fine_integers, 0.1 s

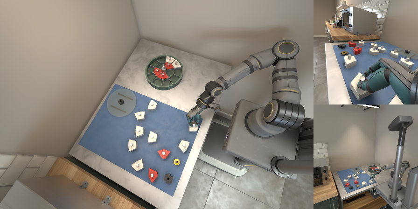R 351 128 50, -33 49 -81, 83 56 0, 4, tips 13 27 105, 13 50 106, 6 37 55. Base. Camera 374 345 855, 24 -28 -93, -90 -43 -10
35070,12771,4979,-11926,-22615,-3887,383,1300,2702,10477,1346,4976,10573,568,3715,5549,0,0,0

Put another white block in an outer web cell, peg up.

35390,12562,7552,-11955,-22609,-3889,0,1318,3582,10250,1467,4114,10307,562,3705,5596,2,5,0
